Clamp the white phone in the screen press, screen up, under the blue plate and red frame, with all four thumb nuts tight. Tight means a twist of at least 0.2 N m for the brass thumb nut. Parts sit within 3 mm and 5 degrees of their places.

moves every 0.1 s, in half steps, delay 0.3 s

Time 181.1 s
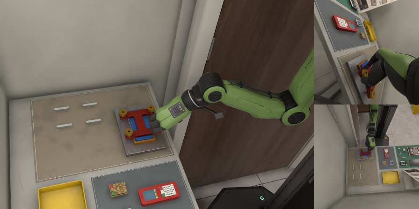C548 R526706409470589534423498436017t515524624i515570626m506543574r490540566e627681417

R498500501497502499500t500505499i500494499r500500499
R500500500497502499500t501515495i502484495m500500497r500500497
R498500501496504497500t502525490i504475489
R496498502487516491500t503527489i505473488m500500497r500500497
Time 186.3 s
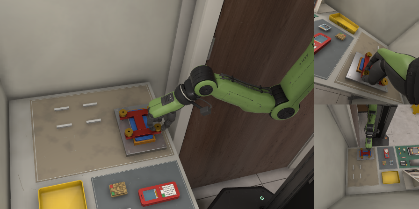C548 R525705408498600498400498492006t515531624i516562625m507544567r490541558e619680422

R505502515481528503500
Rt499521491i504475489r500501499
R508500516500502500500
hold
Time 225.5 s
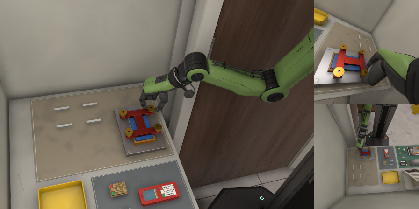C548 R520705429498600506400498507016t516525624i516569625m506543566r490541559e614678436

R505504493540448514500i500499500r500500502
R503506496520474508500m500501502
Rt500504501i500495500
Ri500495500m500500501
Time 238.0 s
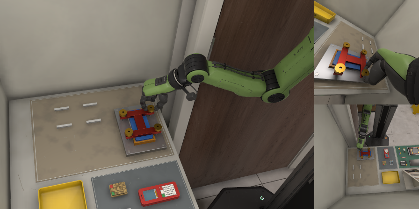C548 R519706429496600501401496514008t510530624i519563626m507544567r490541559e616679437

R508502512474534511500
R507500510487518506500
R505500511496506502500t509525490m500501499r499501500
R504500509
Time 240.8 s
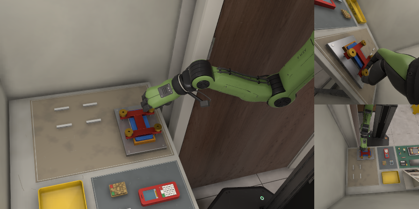C548 R520706429481592535409496460009t515529624i516564625m506544574r490541565e620680434

R500498509469544495500t507526490i505473489m500500497
R503498510470544497500m500500497r500500497
R504498509469544500500
R504498509469546504500t510526490m500500497r500501497
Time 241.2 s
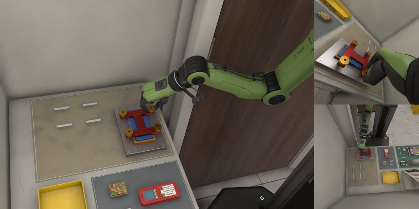C548 R519706428494598516401496490008t510530624i516562625m506544570r490541561e616679435

R507500510468544507500
R507500510476534505500t513526490m500500497
R506500508487518502500t515525491m500500497r499501499
hold
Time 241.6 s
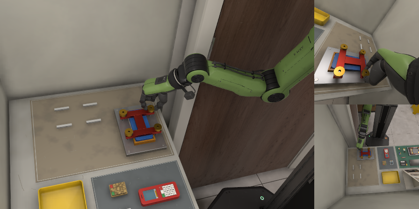C548 R519706429495600495403496522007t508531623i517563625m506544566r490541558e616679437

R502498499498502501500
hold
hold
R498498492499502498500t506512496i502486495m500501500
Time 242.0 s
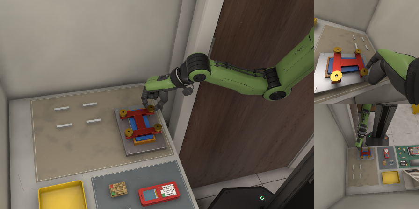C548 R520706430492599488406496534005t512533623i516563625m506544563r489542556e618679439

R497496490500498496500t501500500i500499500m500500501
R496494487516476492500t500499500i500501500m500499500
R497492486534452492500t501498500i500502500m500499500
R498494487544438494500t502497500i501502500
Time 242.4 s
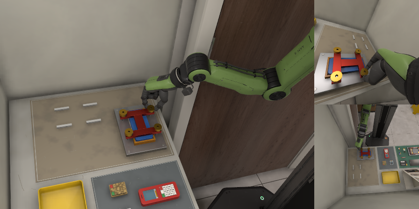C548 R520706430493599488406498534007t511532623i515564626m506544563r489542556e617678439

R500496491546434497500t503494500i501504499m500500502r500499502
R503500492544436503500t504493501i500504500m500500506r500499505
R504502491541442506500t502496501i499502500m500501507r501498506
R504504494525462505500t501499501m500500506r501499506
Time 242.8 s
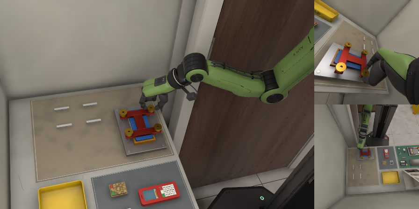C548 R520705428497599514400498494013t512527623i516568626m506543564r489542557e614678435

R501504497511486504500t501504501i500495500m500500506r500499505
R500504500500500500500t501505500i500494500
R500502500497504499500t501506500i500494500
R498500501496504502500t500506500i500494500
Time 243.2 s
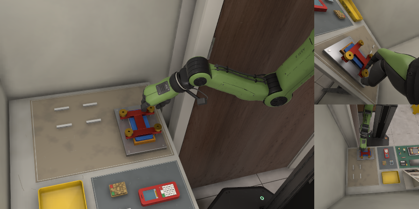C548 R520705428487594531406498466018t514523624i515570626m506543571r490540564e617679434

R499500503497504504500i500499500
R502502504496504502500t500505498i501493498
R499502503496506500500t501515495i503482494m500500497r500501498
R497500504486518498500t502524491i504472489r500500497
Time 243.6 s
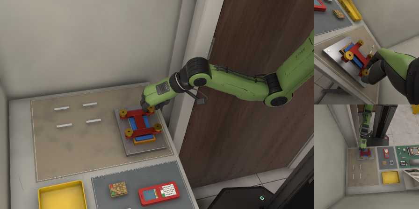C548 R520706428487595530405497468010t515529625i515565626m506543574r490540566e617679434

R498498505475534495500t503527490i505471488m500500497
R500502504470542493500t502528489m500500497r500500497
R499502507470544497500t505528488i494475488m500500497r500500497
R499500516469544500500t510528489i500475489m500500497
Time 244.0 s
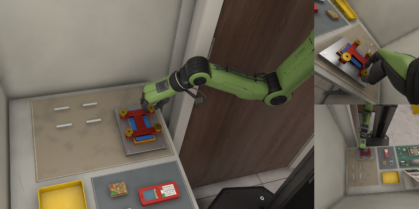C548 R520705429492597521402495482006t515531624i527560625m506543571r490540563e616679435

R502500521470546502500t514528489m500500497r500501497
R502500521469546504500t510527490i502475488m500500497
R504500521469546509500
R506502521470544511500t508527490i500474488m500500497r500501498
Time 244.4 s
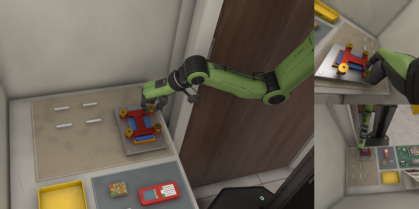C548 R520706427496600503401496510005t508531623i520560625m506544568r490540560e616679436

R511502526470540511500
R512502523481526507500
R509502518m500501499r500501499
hold
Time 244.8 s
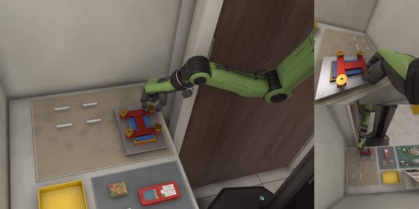C548 R519706427487598482409496540003t514533623i518559625m506544564r490542557e618679439

hold
R508502516t503520493i501479491
Rt501507498i500493498
Rt499499500i499501500
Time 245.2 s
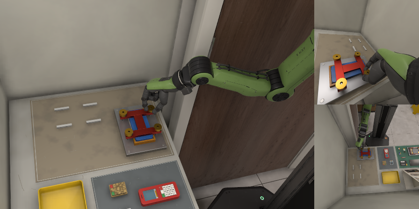C548 R519706427484596477412496547005t514532624i519560625m506545563r490543556e620679440

Rt499498500i499502500
Rt498498499i499501499
R504500503500500500500t499498499i500500499
Rt500493500i499505499m500499505r500498504
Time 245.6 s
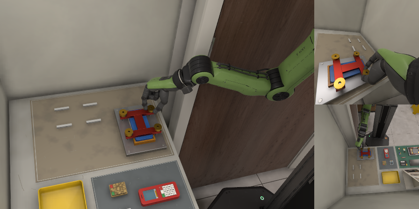C548 R520706429484596477412496547010t515530624i520564626m506545563r490543556e621679440

Ri497506499m500498507r500499505
R499500498t501496501i496505500m500499507r500499505
Ri497501500m500500506r500499505
Rr500499505
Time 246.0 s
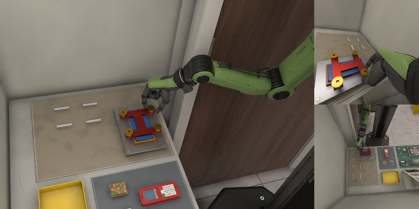C548 R520706429484596478412496547016t514525624i518568625m506544566r490542558e621679441

R499498498497502499500
R499496498500500496500m500501501
R496494496519478488500
R495494494540450482500
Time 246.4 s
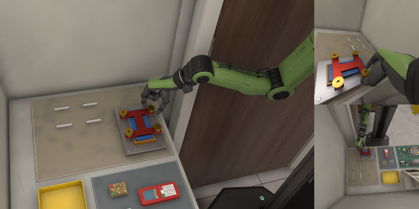C548 R520706429484596477412496547020t515522625i515571625m507543573r490541565e621679440

R496496491550434484500
R497498490549430491500
R502500490548430498500
R504500491548430503500
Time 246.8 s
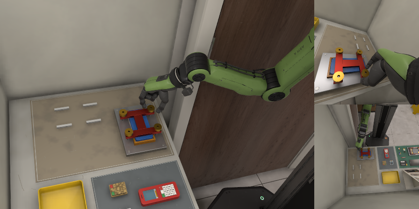C548 R520705429496600493403498526020t515522625i515571625m507544574r490541566e616678438

R507502492550430511500
R507504492547436514500t500502500
R504506496530460512500t500501500i500499500
R501506497t500504500i500496500
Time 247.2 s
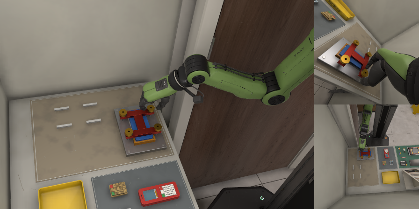C548 R520705428488595530405498469020t515522625i515571625m507544574r490541566e617679434

Rt500505500i500495500
R499502498497502499500t500505500i500495500
R499500503496504500500t500505500i500495500
R498500505496506502500t500505500i500495500
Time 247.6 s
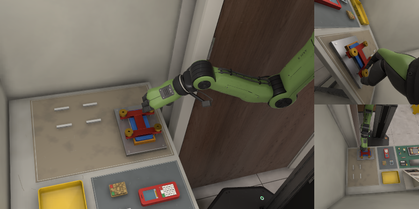C548 R520706428477589539412498452016t515525625i515569625m507544574r490541566e621680433

R499502503496504502500t501505499i501495499
R499502503496506500500t501515495i503485495m500500498r500500498
R497500504486518494500t501525490i504475490m500500497r500500497
R496498504475532490500t502527489i505473488m500500497
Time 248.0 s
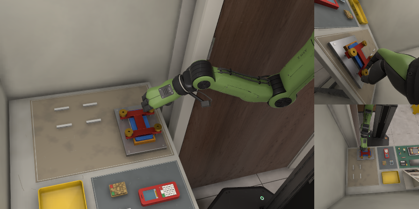C548 R520706428477590538411496455011t516529625i515565626m507544574r490541566e621680433

R496498504471540490500t502527490i505472489m500500497r500500497
R496498506470542493500i505473489m500500497r500500497
R499498507469544495500t505528489m500500497
R502498508468546498500m500500497r500501497
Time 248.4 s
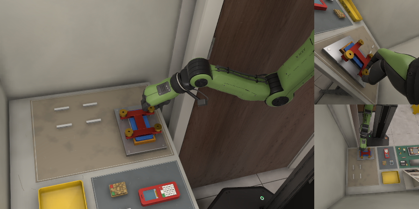C548 R520706429487595529405496470008t514531624i515563625m507544571r490541563e618680434

R502500508469544500500
R504500507470544502500t509527489m500500497r500501497
R504500507469544504500
R506500508471540505500t513527490m500500497r500501498
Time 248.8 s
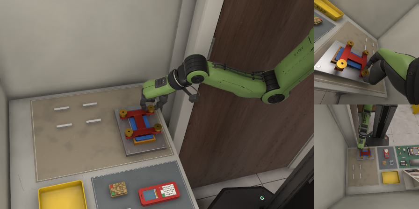C548 R519706429496600506400496506007t510531624i518563625m507544567r490542559e616679437

R505500506482526504500
Rt517526490m500501499r500501499
hold
Rt519526490
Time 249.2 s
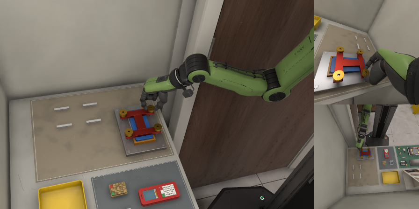C548 R520706429492599488406496533005t507533623i519563625m507544563r490543556e617679439

R504500504500502500500t513520493i500478491
R504498503499502498500t505507499i499493498
R501498502498504496500t500499500i500501500
R501498502500502496500t501498500i501502500
R503494501503498496500t501497500i501503500
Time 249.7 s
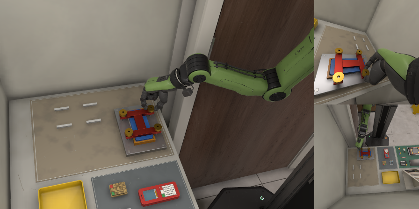C548 R520706429492599487406496534006t507533623i519563625m507545563r490543556e618679439

R503474501502498499500t501496500i501503500
R504454498501500502500t503493501i499504500m500499504r500499503
R510452497504496507500t505486501i497513500m500498507r500499505
R516462496506490513500t506482501i497516500m500498507r500499505
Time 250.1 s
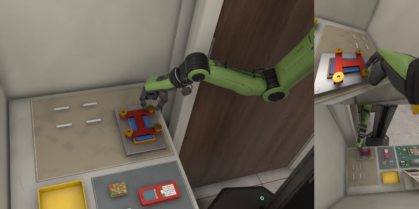C548 R520704429494599488406499534012t507529623i520568626m507545563r490543556e616678439

R521472496510484520500t505486500i497511499m500500506r500499505
R522476496510482524500t503493500m499501504r500499505
R524476495511480526500r500499504
R526474494511480526500m500500502
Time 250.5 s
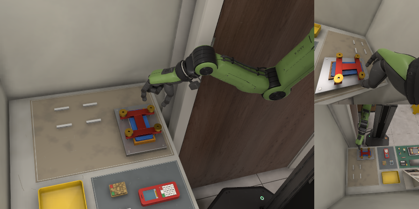C548 R523695428486599491405489528036t513512624i517583626m507543571r490542562e620679440

R529474495512480528500t501500500
R529474495511482526500i499500500
R529476495511482526500
R526478494510482524500
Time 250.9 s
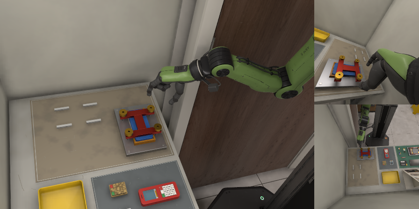C548 R527690428470595496405471515039t514509624i516584625m506544574r490541566e629679443

R521482496509486518500
R514486497506490513500
hold
R503498496500498504500
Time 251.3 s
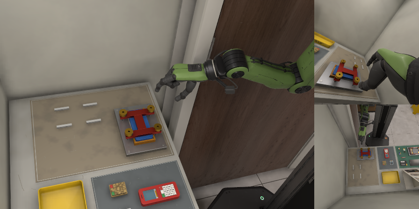C548 R532685427454589498411454500039t515509624i515584625m506543574r490541566e641678449

R501500497
R502502499500500500500
R500500500
hold
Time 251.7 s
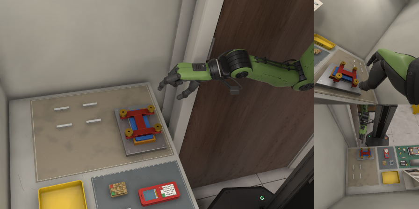C548 R533684427450586498414450496039t515509624i515584625m506543574r490541566e645677451

hold
R500500500
hold
hold
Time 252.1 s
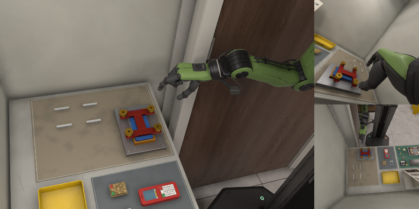C548 R533684427450587498414450496039t515509624i515584625m506543574r490541566e645677451

hold
hold
hold
hold
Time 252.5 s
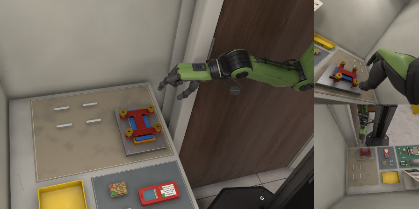C548 R533684427450587498414450496039t515509624i515584625m506543574r490541566e645677451

done
